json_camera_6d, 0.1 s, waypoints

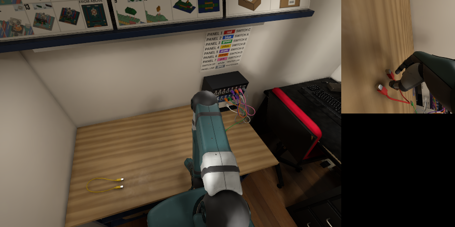R 141 308 943, 43 30 85, -61 -60 52, 14, tips 15 26 125, 16 66 125, 6 44 74. Base. Head -15 49. Camera 1737, 0 -66 -75
{"arm": {"position": [0.141, 0.308, 0.943], "rotation": [-0.666, 0.743, 0.073, -0.611, -0.598, 0.519], "gripper": 0.014, "thumb": [0.015, 0.026, 0.125], "index": [0.016, 0.066, 0.125], "middle": [0.006, 0.044, 0.074]}, "base": [0.000, 0.000, 0.000], "head": [-0.259, 0.850]}

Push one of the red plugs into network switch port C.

{"arm": {"position": [0.139, 0.313, 0.949], "rotation": [-0.648, 0.758, 0.073, -0.626, -0.585, 0.516], "gripper": 0.014, "thumb": [0.014, 0.027, 0.124], "index": [0.015, 0.067, 0.126], "middle": [0.006, 0.043, 0.074]}, "base": [0.000, 0.000, 0.000], "head": [-0.258, 0.850]}
